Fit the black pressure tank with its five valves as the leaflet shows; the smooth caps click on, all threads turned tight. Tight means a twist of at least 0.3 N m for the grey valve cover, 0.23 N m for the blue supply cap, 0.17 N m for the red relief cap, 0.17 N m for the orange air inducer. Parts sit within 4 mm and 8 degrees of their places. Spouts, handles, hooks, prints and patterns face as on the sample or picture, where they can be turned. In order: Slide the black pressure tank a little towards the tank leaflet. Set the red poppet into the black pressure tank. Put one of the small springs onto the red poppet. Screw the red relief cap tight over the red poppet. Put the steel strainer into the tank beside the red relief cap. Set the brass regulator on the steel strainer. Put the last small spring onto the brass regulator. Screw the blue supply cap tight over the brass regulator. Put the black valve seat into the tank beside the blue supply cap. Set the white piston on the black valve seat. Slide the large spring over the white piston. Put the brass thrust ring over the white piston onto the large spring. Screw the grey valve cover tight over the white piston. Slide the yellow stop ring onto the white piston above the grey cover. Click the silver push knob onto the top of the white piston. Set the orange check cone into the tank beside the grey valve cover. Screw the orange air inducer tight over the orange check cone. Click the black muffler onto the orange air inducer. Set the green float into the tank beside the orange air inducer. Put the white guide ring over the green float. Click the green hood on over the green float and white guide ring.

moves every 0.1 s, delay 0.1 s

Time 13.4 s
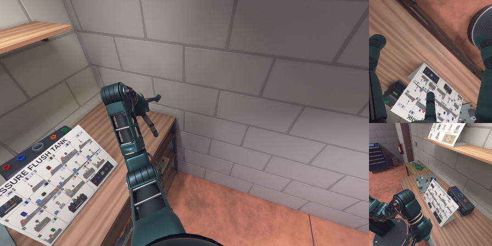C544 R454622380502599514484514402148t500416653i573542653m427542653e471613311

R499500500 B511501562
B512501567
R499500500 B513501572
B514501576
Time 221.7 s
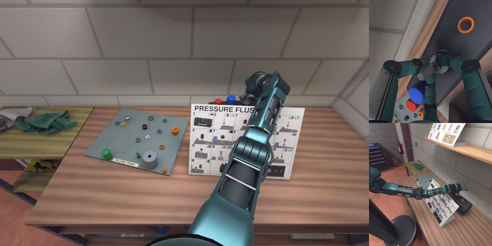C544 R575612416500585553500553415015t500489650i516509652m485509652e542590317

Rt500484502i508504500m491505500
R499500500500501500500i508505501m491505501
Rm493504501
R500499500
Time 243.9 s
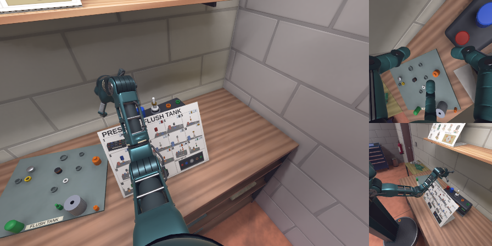C544 R420606392464586535563550441076t500454652i540523652m460523652e472608315

R457519469500489500500
R461519466500489500500
R465520462500489500500
R469520459500488500500
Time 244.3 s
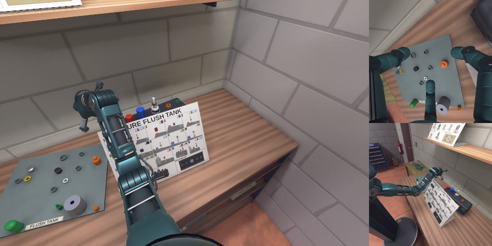C544 R402614378459587529572550451076t500454652i540523652m460523652e465613308

R474521456499489500500
R480522453499490500500
R487522450500490500500
R493521449500490500500
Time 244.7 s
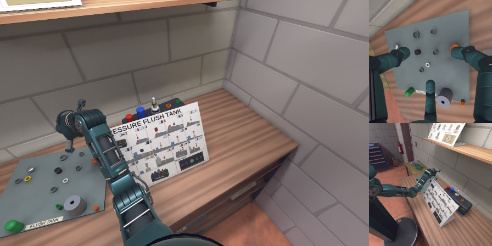C544 R391624359455587522578550463076t500454652i540523652m460523652e462621299

R499520449499490500500
R503520449499490500500
R508520449500490500500
R511519449500491500500
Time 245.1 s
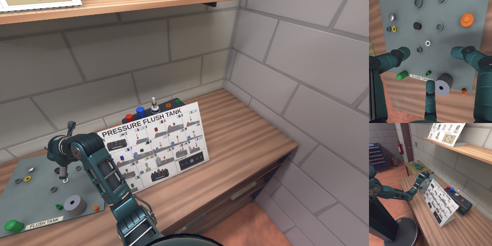C544 R391632337453587516583550475076t500454652i540523652m460523652e465632287

R514520450499491500500
R514521454499491500500
R512521466499493500500
R508519479499496500500
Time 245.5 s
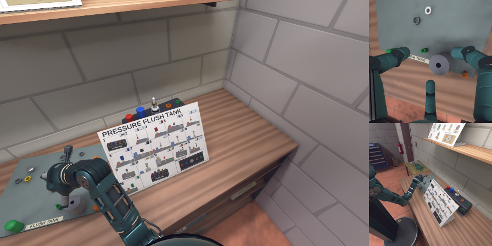C544 R396641317451586510585550485076t500454652i540523652m460523652e474641274

R504512491
R501505497
hold
hold
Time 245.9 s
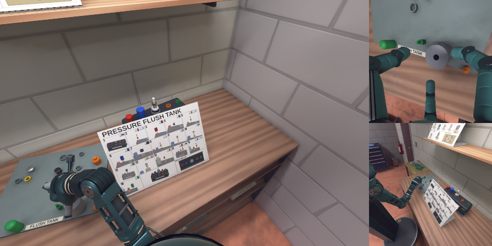C544 R398645313450586508585550487076t500454652i540523652m460523652e478644268

hold
R500504500e499504501
R500511500e499510501
R500514500e499514500
R500511500e499511501
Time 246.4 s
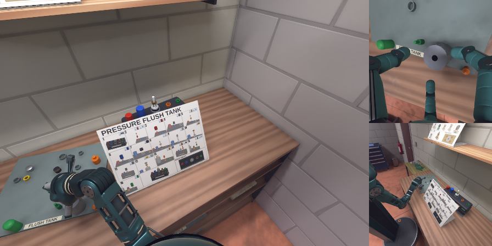C544 R398645313451587508586550487076t500454652i540523652m460523652e478643268

hold
hold
hold
R500500500
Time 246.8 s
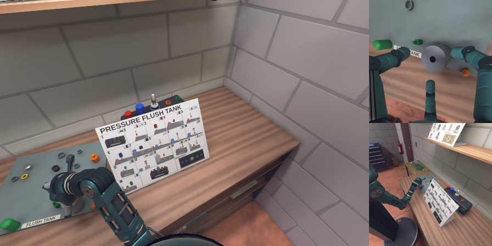C544 R398645313451587508586550487076t500454652i540523652m460523652e478644269

hold
R497503501
R489508501
R483512502
R485514502
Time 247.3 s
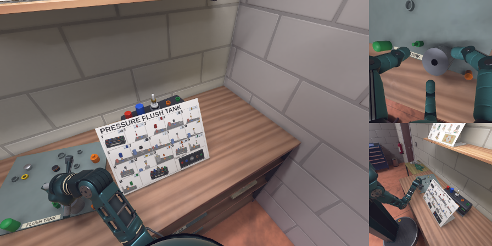C544 R395647313451587508586550487076t500454652i540523652m460523652e477644269

R490512501
R496507500
hold
hold
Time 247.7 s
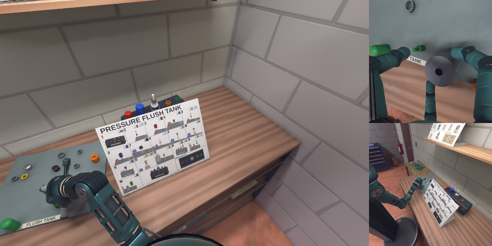C544 R391651314451587508586550487076t500454652i540523652m460523652e476644268

hold
Rt500504500i496498500m504498500
Rt500510500i491495500m509495500
Rt500511500i490494500m510494500
Rt500503499i495497499m505497499
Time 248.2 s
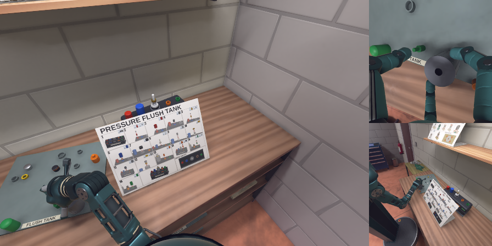C544 R391651314451587508586550487064t500460652i535520653m465520653e476644268

Rt500504499i492496498m508496498
Rt500505498i489494496m511494496
Ri489494497m511494497
R500498501
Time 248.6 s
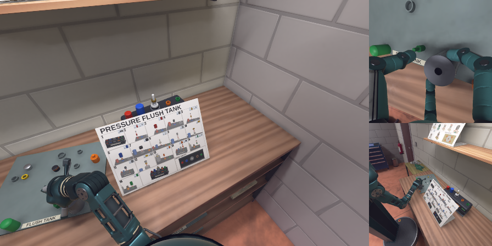C544 R391651314451587508586550487058t500466651i533519652m466519652e476644268

R499489505
R498479512500502500500
R496471525500504500500
R495467537500505500500
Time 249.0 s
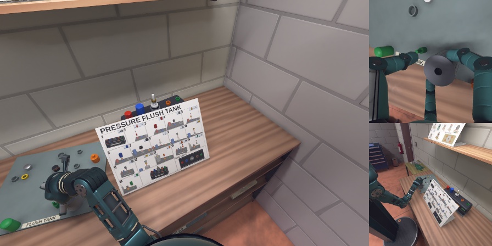C544 R391647316451587508585550486056t500469650i533519652m467519652e474642271

R495466544500506500500
R496468546500507500500
R497469547500507500500
R499470548500507500500
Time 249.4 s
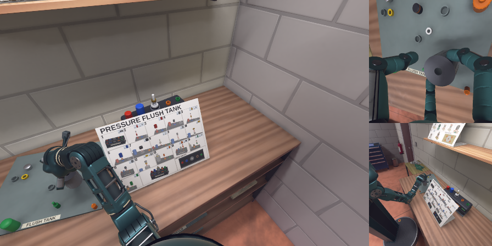C544 R389633333451587512584550478056t500469650i533519652m467519652e466634284

R501470548501506500500
R502471548501506500500
R505471548501507500500
R508471548500507500500
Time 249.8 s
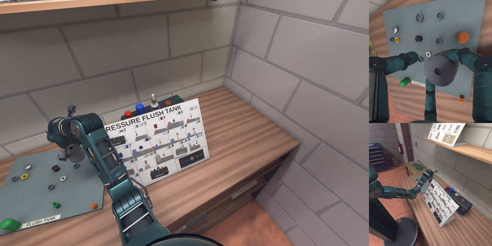C544 R389621354453587517582550471056t500469650i533519652m467519652e461622298

R511472547500507500500
R514473546501507500500
R519474546501507500500
R523475545501507501500
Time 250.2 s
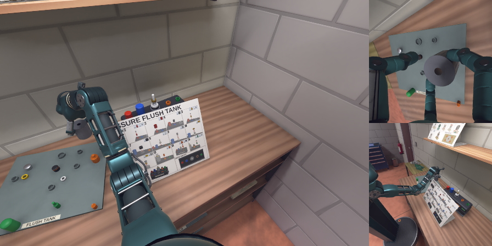C544 R395608376456587522578550462056t500469650i533519652m467519652e461604313

R528477543501507501500
R532478541500508500500
R536480538500508500500
R539483535501508500500
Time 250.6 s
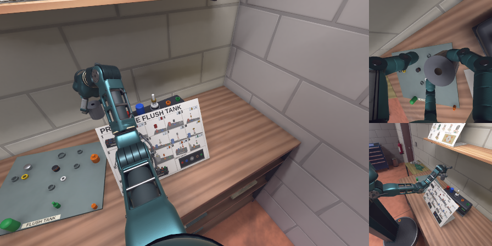C544 R405599392457587526574550455056t500469650i533519652m467519652e466595320

R543486532501508500500
R546487530500509500500
R549489526500509500500
R550491524500508500500
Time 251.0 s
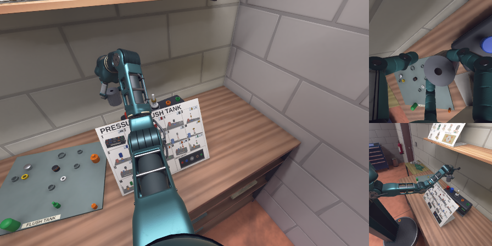C544 R423593406461587531568550447056t500469650i533519652m467519652e474587326

R552494521500508500500
R552495519501508500500
R552498517501508500500
R550501516500508500500
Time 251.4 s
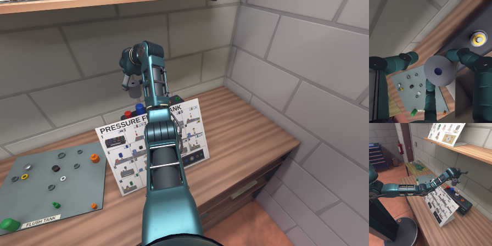C544 R445590416464586535561550439056t500469650i533519652m467519652e485585329

R539507512500506499500
R526511507500504499500
R512509503
R503503501500501500500
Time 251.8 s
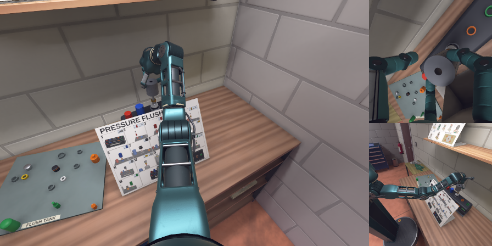C544 R463593421468587539555550434056t500469650i533519652m467519652e494586330

hold
hold
hold
hold
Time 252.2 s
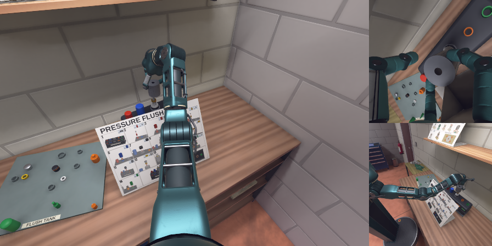C544 R463593421468586539555550433056t500469650i533519652m467519652e494586330

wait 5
R500500501
R495503506
R490507511
R491510510
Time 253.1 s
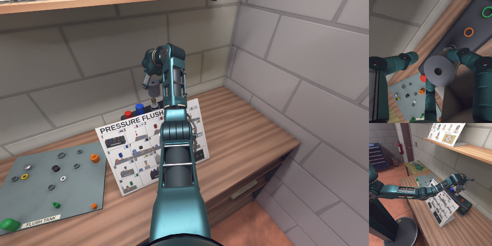C544 R462594422468586539555550433056t500469650i533519652m467519652e494585330

R495513505
R499518502
R500524500
R501528500
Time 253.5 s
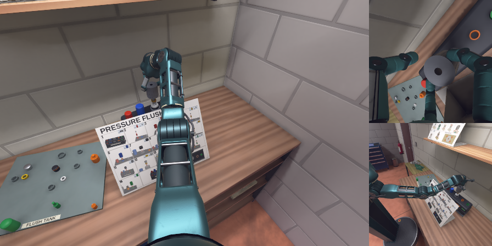C544 R460599425468587539555550433056t500469650i533519652m467519652e492584330

R500530500
R500526500
R500520500
R500517500
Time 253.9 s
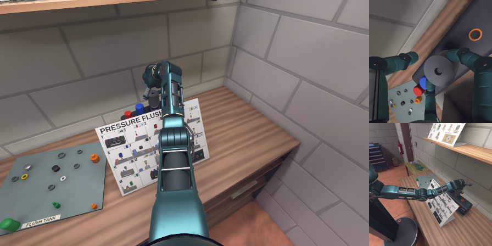C544 R460611425468587539555550433056t500469650i533519652m467519652e493591328

R500517499
R500511499
hold
hold
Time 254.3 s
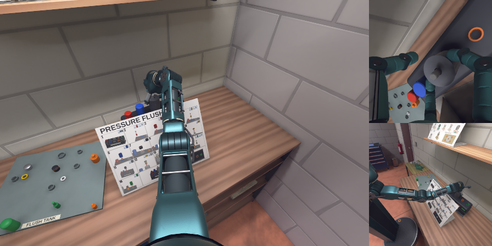C544 R460617425468586539555551434055t500469650i533519652m467519652e492594327

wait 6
Ri491495498m509495498
R499502500499501500500t500496501i495497499m504497499
Rt500490502i502501500m498501500
R500504499t500488502i504503501m495503501
R504514496i505503500
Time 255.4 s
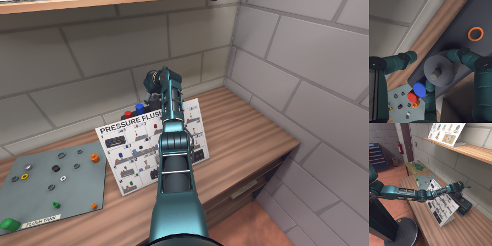C544 R460617425469587539555550433059t500464651i534520652m466520652e492594327

R508522493500499500500i504502500
R506516494i502501500
R503505497
Ri499500500
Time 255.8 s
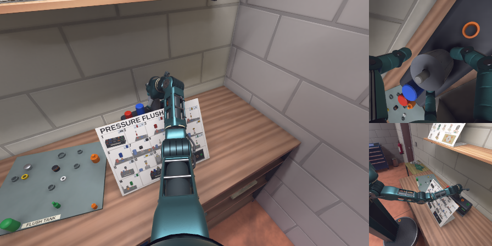C544 R462624423468587539555550433072t500456652i539522652m462522653e494599325

R500500500
R499500501t500501500i498499500m501499500
R495500505500497500500t500503499i496498499m505497499
R491500509500494500500t500501500i499499500m501499500
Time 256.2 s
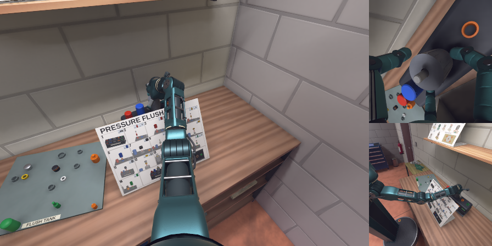C544 R462624423468587539555550433071t500456652i538522652m462522653e494599325

R489499512500492500500
R490500510500492500500
R496499500
R503500488500498500500
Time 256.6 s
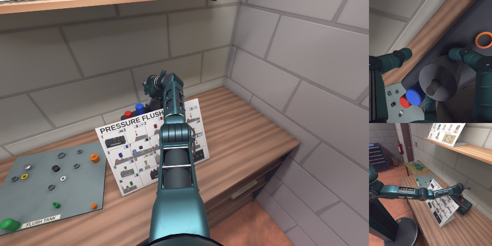C544 R457623427464587535562550440068t500457652i537521652m464521653e493585330

R507502481
R508500479
R507501478i497498500
R512501492
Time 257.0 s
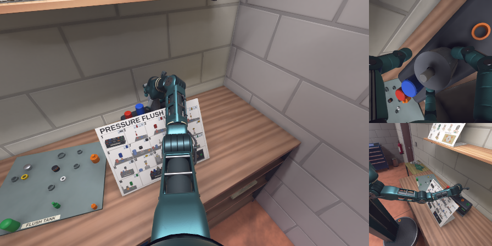C544 R460623420464587535563550441071t500457652i540523653m464521653e495600324

R520500513i495497499
R515500525t500502500
R494500523t500504500i499500500
R473500515t500503500
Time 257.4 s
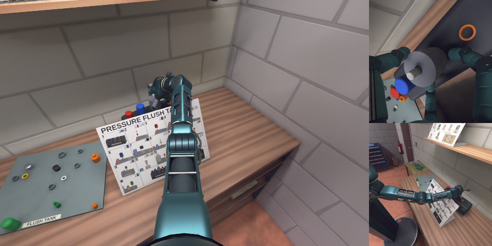C544 R465624424464587534563550440070t500456653i535520652m461523653e497588329

R476500504i501501501
R491501492i501500500m506497499
R504502483m502499500
R509500480
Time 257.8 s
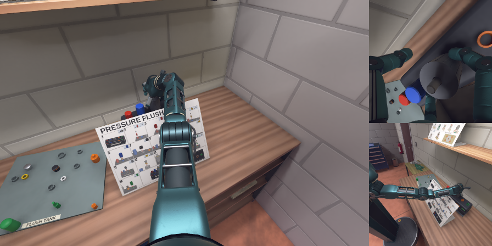C544 R458624425464587535563550441069t500458653i537522653m463521653e495589329

R508500478
R509500488i496498500
R516501508t500499500i495497500
R519501524t500501499i497498499
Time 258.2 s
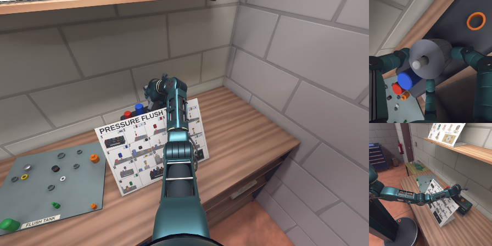C544 R461624418464587535563550441070t500457653i538522653m464521653e495601324

R503500524500501500500i500500499
R478499518t500503499
R473499507t500501500i501501500m504498499
R486500495m506497499
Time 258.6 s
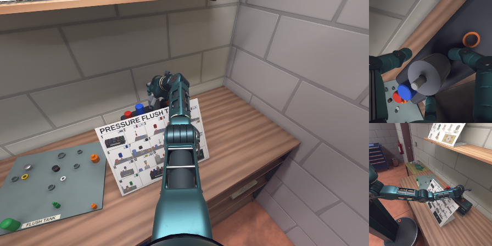C544 R460624426463587534563550440071t500457652i536521652m459524653e494586330

R501503485
R508501482m501500500
R509501479
R508500483i496498500
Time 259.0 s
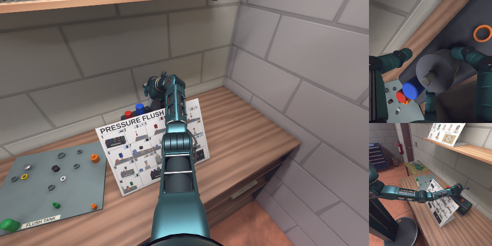C544 R460624422464587535563550441070t500458652i540523652m464521652e495596326

R514500501i495497500
R521500521
R509500525i499499500
R486500519t500503500i501500500
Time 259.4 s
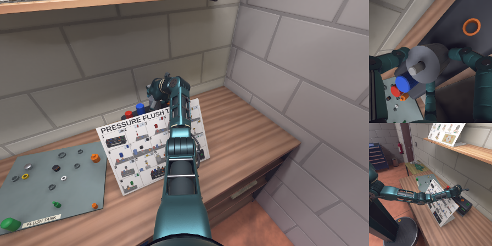C544 R465624422464587534563550441069t500455653i536521653m464521652e499596327

R472500511m502499500
R480501500m505497500
R495501489m504498500
R507501483m501499500
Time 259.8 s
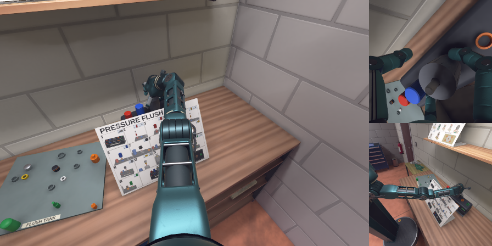C544 R458624426464587534563550440068t500458653i536521653m462522652e494586330

R509501479
R508501479
R511500493i496498499
R519500514i496497499
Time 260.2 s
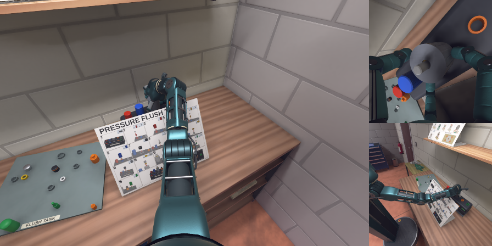C544 R460624418464586535563550440070t500458653i539523653m464521653e494601324

R516500525i498499500
R496500522t500503499
R474499515i501500500
R475500505
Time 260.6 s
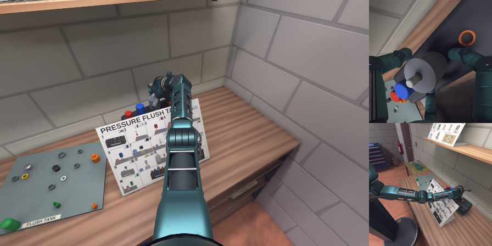C544 R464624425464587534563550440071t500458653i536521652m459524653e497589329

R490501493m505497500
R503502484t500499500m502499500
R509500481
R509500479
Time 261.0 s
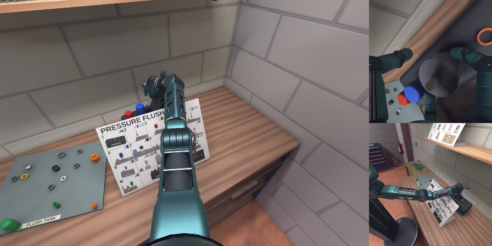C544 R459624423465587535563550441070t500458652i540523653m464521653e495593327

R509500485i496497500
R515500504i495497500
R520501522i497498500
R507500525t500503499i498499499m503498499
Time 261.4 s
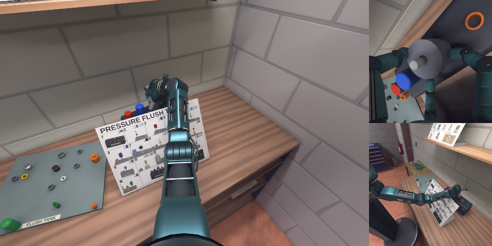C544 R463624419464587534563550441070t500455653i537521653m464521653e497600325

R483500518t500503500i501501500m499500500
R472499510
R482500499m505497500
R497502489
